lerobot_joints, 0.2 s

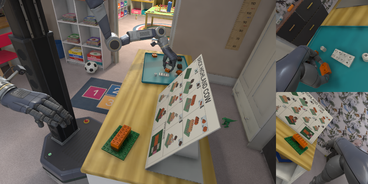R joints 107 87 -147 125 -76 -22 130, 345 -277 927, 43 8 -90, 85 30 44, 96, tips 15 -12 123, 21 106 124, 4 106 125, -13 107 122, -28 104 102. L joints 47 26 1 68 32 -75 -61, 470 482 805, 1 0 -100, -99 17 -1, 17, tips 15 -25 124, 15 -70 125, 6 -43 74, -10 -40 66, -21 -39 59. Torso joints 629. Base. Camera 717 -455 1311, -35 71 -61, 88 48 6
{"right_j1.pos": 107.0, "right_j2.pos": 87.0, "right_j3.pos": -146.6, "right_j4.pos": 125.2, "right_j5.pos": -76.0, "right_j6.pos": -21.7, "right_j7.pos": 129.8, "right_grip.pos": 100, "right_thumb_x.pos": 15.0, "right_thumb_y.pos": -12.0, "right_thumb_z.pos": 123.1, "right_index_x.pos": 21.1, "right_index_y.pos": 105.7, "right_index_z.pos": 124.2, "right_middle_x.pos": 3.9, "right_middle_y.pos": 106.3, "right_middle_z.pos": 125.3, "right_ring_x.pos": -12.5, "right_ring_y.pos": 106.7, "right_ring_z.pos": 121.6, "right_little_x.pos": -28.2, "right_little_y.pos": 104.4, "right_little_z.pos": 102.2, "left_j1.pos": 47.0, "left_j2.pos": 26.4, "left_j3.pos": 1.2, "left_j4.pos": 67.6, "left_j5.pos": 31.8, "left_j6.pos": -74.5, "left_j7.pos": -61.4, "left_grip.pos": 17, "left_thumb_x.pos": 15.1, "left_thumb_y.pos": -25.2, "left_thumb_z.pos": 124.5, "left_index_x.pos": 15.0, "left_index_y.pos": -70.5, "left_index_z.pos": 125.1, "left_middle_x.pos": 6.1, "left_middle_y.pos": -43.1, "left_middle_z.pos": 73.9, "left_ring_x.pos": -10.2, "left_ring_y.pos": -40.3, "left_ring_z.pos": 65.8, "left_little_x.pos": -21.2, "left_little_y.pos": -38.9, "left_little_z.pos": 59.5, "t1.pos": 628.6, "forward.pos": 0.0, "left.pos": 0.0, "turn_left.pos": 0.0}

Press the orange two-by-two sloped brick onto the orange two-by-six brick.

{"right_j1.pos": 107.1, "right_j2.pos": 87.0, "right_j3.pos": -146.6, "right_j4.pos": 125.2, "right_j5.pos": -76.0, "right_j6.pos": -21.7, "right_j7.pos": 129.9, "right_grip.pos": 100, "right_thumb_x.pos": 14.9, "right_thumb_y.pos": -12.0, "right_thumb_z.pos": 123.1, "right_index_x.pos": 21.1, "right_index_y.pos": 105.6, "right_index_z.pos": 124.3, "right_middle_x.pos": 3.9, "right_middle_y.pos": 106.3, "right_middle_z.pos": 125.3, "right_ring_x.pos": -12.6, "right_ring_y.pos": 106.7, "right_ring_z.pos": 121.6, "right_little_x.pos": -28.2, "right_little_y.pos": 104.3, "right_little_z.pos": 102.2, "left_j1.pos": 47.1, "left_j2.pos": 26.6, "left_j3.pos": 1.2, "left_j4.pos": 68.5, "left_j5.pos": 31.6, "left_j6.pos": -75.5, "left_j7.pos": -60.9, "left_grip.pos": 12, "left_thumb_x.pos": 15.1, "left_thumb_y.pos": -28.3, "left_thumb_z.pos": 124.4, "left_index_x.pos": 15.0, "left_index_y.pos": -66.9, "left_index_z.pos": 125.0, "left_middle_x.pos": 6.0, "left_middle_y.pos": -43.2, "left_middle_z.pos": 74.1, "left_ring_x.pos": -10.4, "left_ring_y.pos": -40.3, "left_ring_z.pos": 65.7, "left_little_x.pos": -20.9, "left_little_y.pos": -39.0, "left_little_z.pos": 59.5, "t1.pos": 628.6, "forward.pos": 0.0, "left.pos": 0.0, "turn_left.pos": 0.0}
